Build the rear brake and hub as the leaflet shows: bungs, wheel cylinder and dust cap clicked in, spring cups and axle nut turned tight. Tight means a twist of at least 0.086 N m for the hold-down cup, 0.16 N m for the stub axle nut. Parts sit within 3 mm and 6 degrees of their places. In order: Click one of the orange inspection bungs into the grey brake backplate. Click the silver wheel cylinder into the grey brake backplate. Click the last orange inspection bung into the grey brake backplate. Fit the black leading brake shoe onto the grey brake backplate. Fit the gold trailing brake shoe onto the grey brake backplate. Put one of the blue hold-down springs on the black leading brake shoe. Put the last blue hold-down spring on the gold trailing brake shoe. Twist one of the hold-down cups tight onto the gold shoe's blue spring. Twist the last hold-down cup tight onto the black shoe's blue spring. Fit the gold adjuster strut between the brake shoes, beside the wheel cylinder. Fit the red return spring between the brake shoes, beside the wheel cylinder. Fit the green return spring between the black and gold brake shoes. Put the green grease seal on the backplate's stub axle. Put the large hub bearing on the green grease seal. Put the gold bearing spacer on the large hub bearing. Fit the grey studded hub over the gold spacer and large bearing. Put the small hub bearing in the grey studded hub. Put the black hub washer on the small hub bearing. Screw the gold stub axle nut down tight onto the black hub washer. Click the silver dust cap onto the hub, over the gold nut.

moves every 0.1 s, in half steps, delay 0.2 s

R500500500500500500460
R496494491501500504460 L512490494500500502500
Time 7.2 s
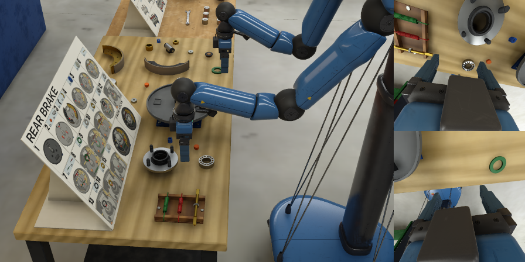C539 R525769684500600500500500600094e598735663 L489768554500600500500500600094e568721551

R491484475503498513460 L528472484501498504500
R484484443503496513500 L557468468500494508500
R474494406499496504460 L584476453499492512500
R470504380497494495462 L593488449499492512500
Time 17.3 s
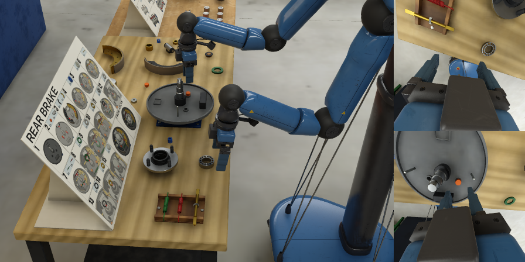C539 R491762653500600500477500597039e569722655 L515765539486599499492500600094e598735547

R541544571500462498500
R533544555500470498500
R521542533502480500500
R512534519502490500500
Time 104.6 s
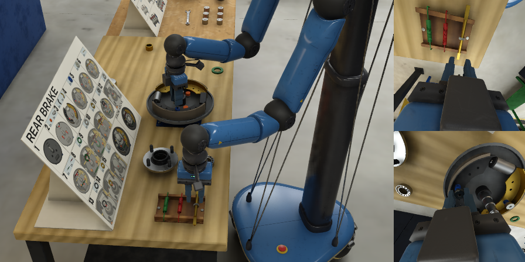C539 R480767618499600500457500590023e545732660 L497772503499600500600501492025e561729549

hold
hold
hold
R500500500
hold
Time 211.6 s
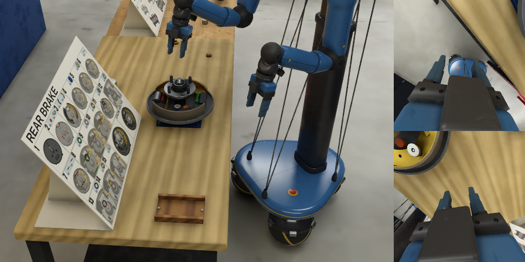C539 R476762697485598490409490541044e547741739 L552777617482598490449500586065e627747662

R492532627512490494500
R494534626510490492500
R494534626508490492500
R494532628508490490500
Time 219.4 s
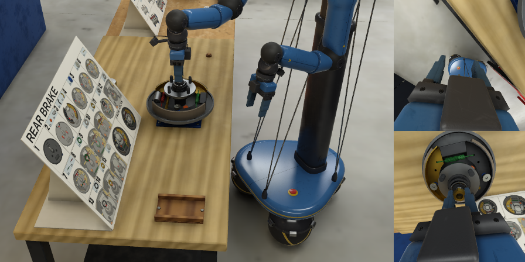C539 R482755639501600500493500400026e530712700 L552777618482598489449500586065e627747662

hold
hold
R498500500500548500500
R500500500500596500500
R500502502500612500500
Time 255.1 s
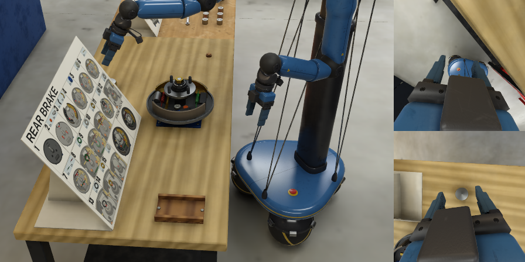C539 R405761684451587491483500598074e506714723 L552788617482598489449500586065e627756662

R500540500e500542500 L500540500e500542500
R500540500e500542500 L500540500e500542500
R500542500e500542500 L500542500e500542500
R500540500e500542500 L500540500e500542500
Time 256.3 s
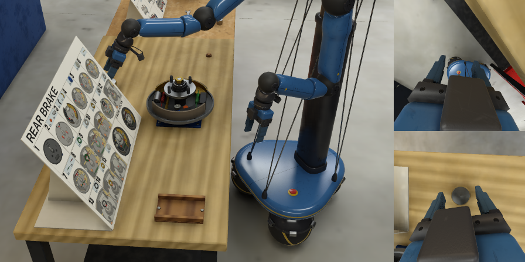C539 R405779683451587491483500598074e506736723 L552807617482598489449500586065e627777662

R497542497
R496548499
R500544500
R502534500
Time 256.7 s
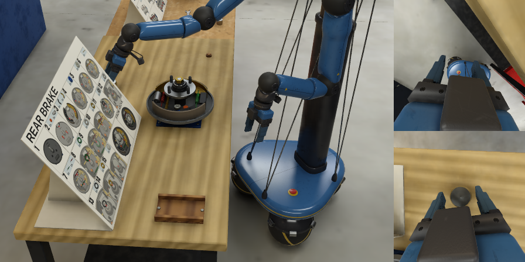C539 R405785683451587491483500598074e506735723 L552807617482598489449500586065e627777662

R502522500
R500508500
hold
R500500500
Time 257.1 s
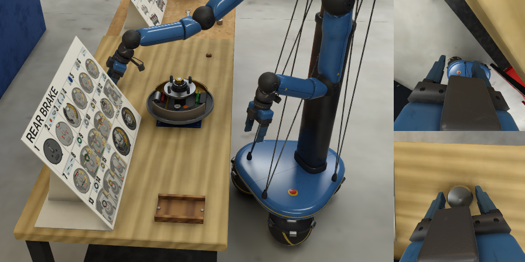C539 R405792683451587491483500598074e506735723 L552807617482598489449500586065e627777662

hold
R500500500500500500460
R500498500500500500460
R500498500500500500460
hold
R502500500500500500460
R502500500500500500460
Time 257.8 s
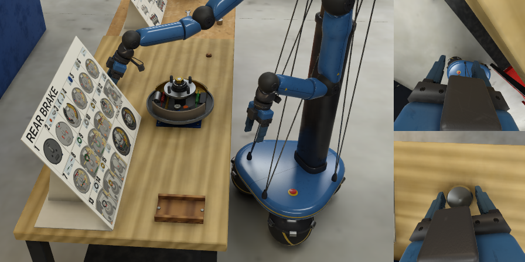C539 R405792683451587491483500598066e506735723 L552807617482598489449500586065e627777662

R500500500500500500490
R500500500500500500490
R500500500500500500490
hold
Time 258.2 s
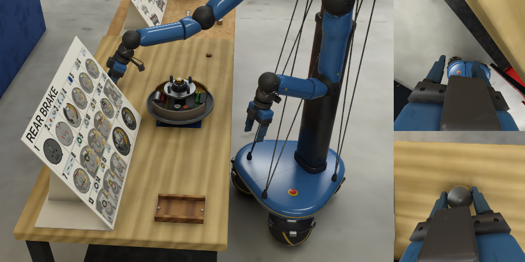C539 R405792683451587491483500598058e506735723 L552807617482598489449500586065e627777662

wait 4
R500488500
R505474497
R524452485
R549432472
R575426458
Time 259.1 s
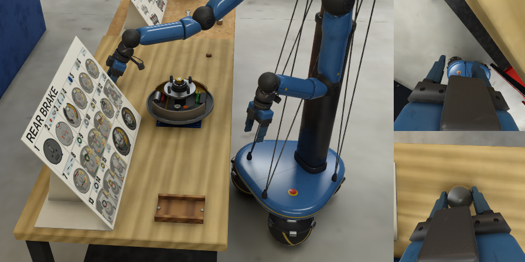C539 R405789683451587491483500598058e506735723 L552807617482598489449500586065e627777662

R595430444
R602434439
R602434439
R602434439
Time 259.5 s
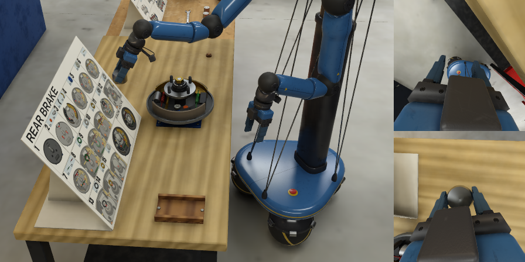C539 R420774674451586491482500598058e515744720 L552807618482598489449500586065e627777662

R602434439
R604434437
R604436437
R604442437
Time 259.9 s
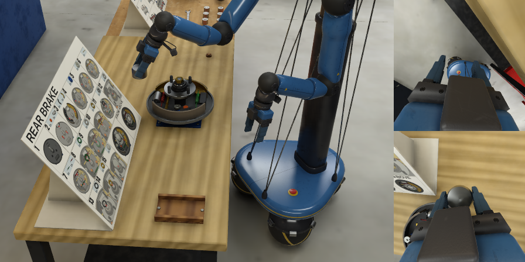C539 R442760661450586491482500598058e525748712 L552807617482598489449500586065e627777662

R602452437
R595470442
R585488450
R561504465
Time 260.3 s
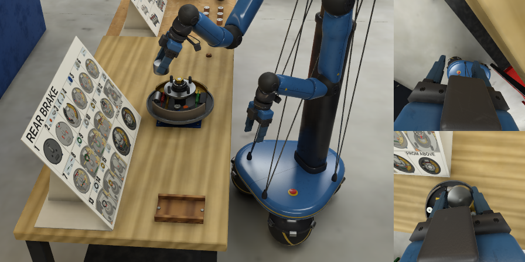C539 R465748647451586491482500598058e533746702 L552807617482598489449500586065e627777662

R537514480
R517516489
R505512497
R500506500
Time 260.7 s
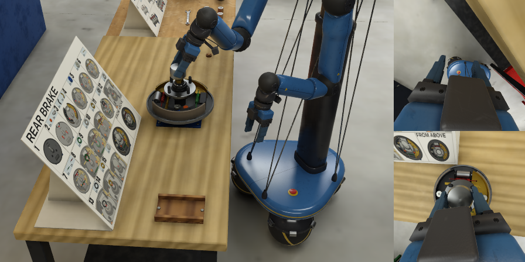C539 R479748639451587491483500598058e540747698 L552807617482598489449500586065e627777662

hold
hold
hold
hold
hold
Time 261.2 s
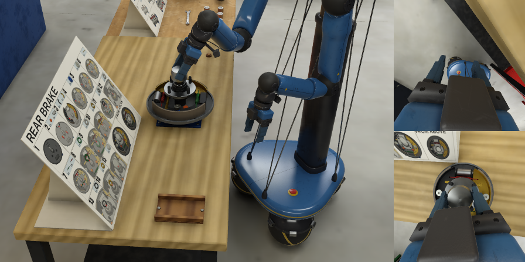C539 R480750639451587491483500598058e541748698 L552807617482598489449500586065e627777662

hold
R500512500
R502526500
R502528500
R502522500
R500518500
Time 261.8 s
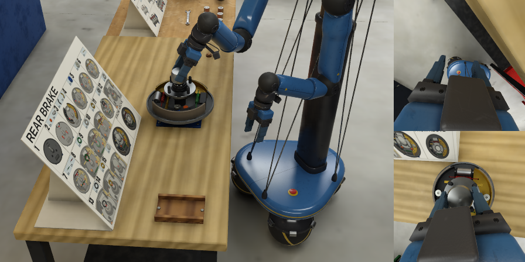C539 R480752639451587491483500598058e541749699 L552807617482598489449500586065e627777662

R500518500
R500518500
R500518500
R502522500
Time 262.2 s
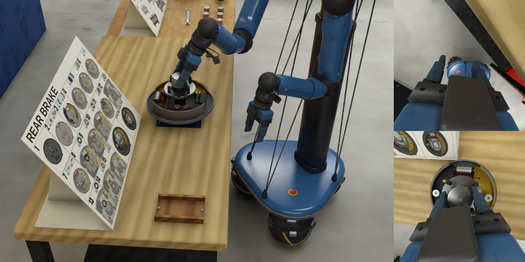C539 R480757639451587491483500598058e542751701 L552807617482598489449500586065e627777662

R500528500
R500528500
hold
hold
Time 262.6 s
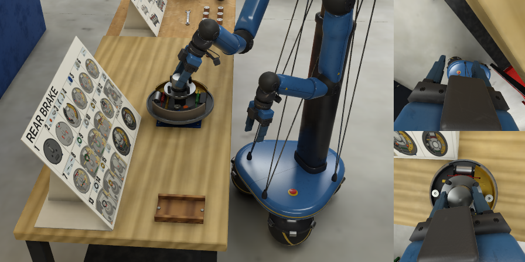C539 R480758639450586491483500599058e543751701 L552806618482598489449500586065e627777662

R500520500
R500512500
R500504500
R500498500
R500496500
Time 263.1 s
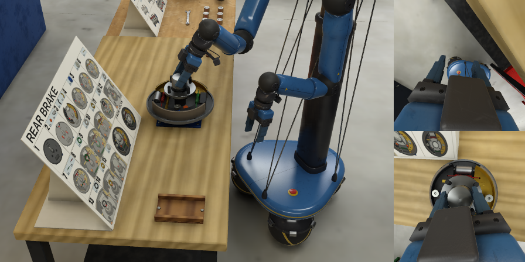C539 R480758639450586491483500599058e543751701 L552807618482598489449500586065e627777662

hold
R502496500
hold
R502496500500500500510
R502498500500500500509
R502500500
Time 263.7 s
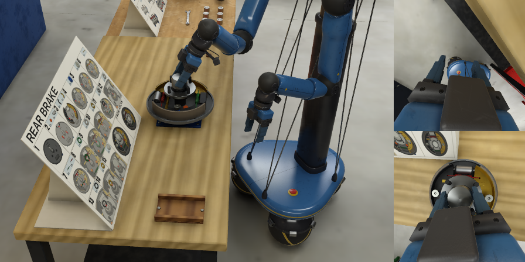C539 R480758639451586491483500598058e543751701 L552807617482598489449500586065e627777662

hold
hold
hold
hold
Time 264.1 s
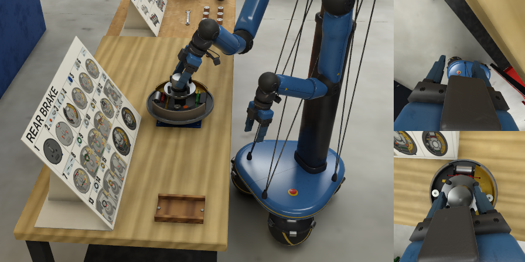C539 R480758639450586491483500598067e543751701 L552807617482598489449500586065e627777662

hold
R500486500
R500468500
R500452500
R503444505498500500500
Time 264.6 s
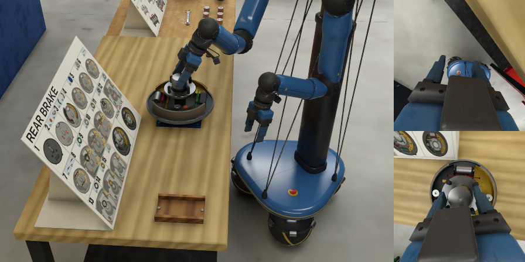C539 R480756639450586491483500598067e542751701 L552807618482598489449500586065e627777662

R515442526486500507500
R529448552474500515500
R540462568469500518500
R543474573469500518500
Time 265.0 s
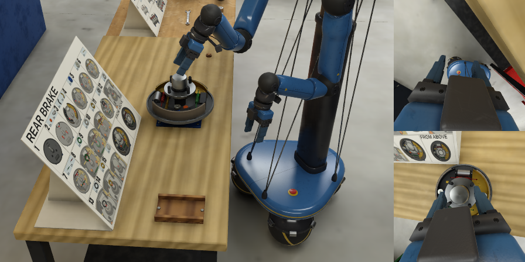C539 R482744642447584485482507598067e541749699 L552807617482598490449500586065e627777662

R536486566474500517500
R529494552478500514500
R519504533485502511500
R510510519492502506500 L500500500
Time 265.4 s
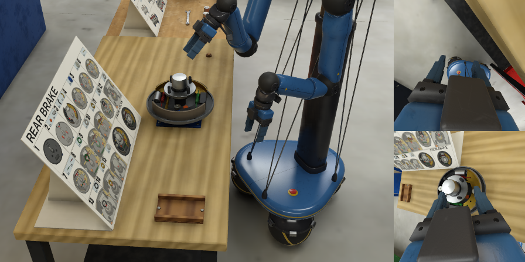C539 R490738657438571468480525595067e549762712 L552807618482598489449500586065e627777662

R506508508
R502504502498500500500
hold
R500500500
